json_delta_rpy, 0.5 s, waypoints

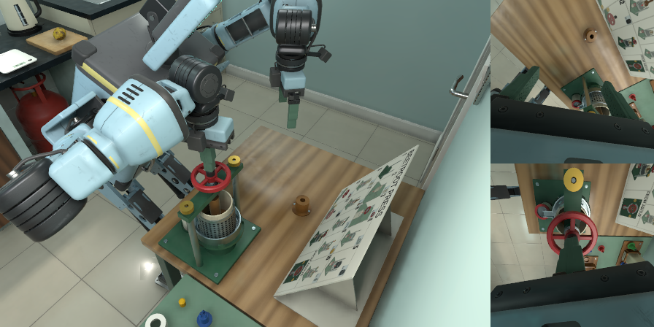R 377 -217 1067, 2 0 -100, 100 10 2, 0. L 466 21 1082, 0 0 -100, 52 -85 0, 102. Base. Camera 684 -655 1578, -32 64 -69, 90 43 -3

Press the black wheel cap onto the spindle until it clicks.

{"right": {"position": {"x": -0.3, "y": -1.0, "z": 8.2}, "rotation": {"roll": -0.1, "pitch": 1.0, "yaw": 0.2}}, "left": {"position": {"x": 1.6, "y": -0.6, "z": -0.3}, "rotation": {"roll": 0.1, "pitch": 0.1, "yaw": 0.0}}, "base": {"forward": 0.0, "left": 0.2, "turn_left": 0.0}}
